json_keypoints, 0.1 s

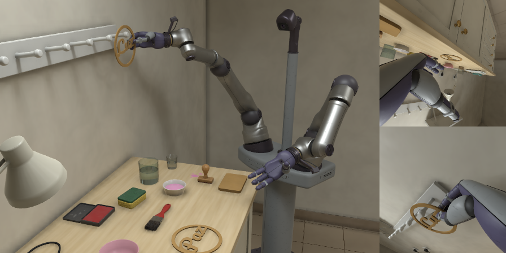R 744 -182 547, 88 47 -6, 47 -88 4, 0, tips 17 45 137, 23 59 138, 5 59 137, -13 62 133. L 605 440 148, 85 43 30, -51 55 66, 106, tips 17 13 136, 28 -115 137, 5 -116 138, -18 -116 134. Camera 1548 1228 732, -57 -75 -32, -79 61 -1
{"right": {"points": [637.9, -238.5, 554.4, 738.9, -173.5, 546.8, 748.3, -191.1, 547.6], "thumb": [16.5, 44.5, 136.5], "index": [23.1, 59.0, 138.1], "middle": [5.5, 59.4, 137.2], "ring": [-12.8, 62.0, 132.8]}, "left": {"points": [502.6, 387.4, 112.5, 572.3, 474.1, 189.8, 636.8, 404.9, 107.1], "thumb": [16.8, 12.6, 135.6], "index": [28.4, -115.1, 137.2], "middle": [5.5, -115.7, 137.7], "ring": [-17.6, -116.0, 133.9]}}

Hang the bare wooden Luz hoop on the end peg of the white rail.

{"right": {"points": [639.5, -252.9, 548.0, 740.6, -187.9, 540.6, 750.2, -205.9, 541.4], "thumb": [18.8, 55.7, 133.1], "index": [22.2, 48.7, 134.2], "middle": [5.5, 56.4, 135.7], "ring": [-12.9, 61.9, 132.8]}, "left": {"thumb": [17.1, 12.7, 135.6], "index": [28.0, -115.4, 137.3], "middle": [5.5, -115.9, 137.7], "ring": [-17.3, -116.2, 133.9]}}
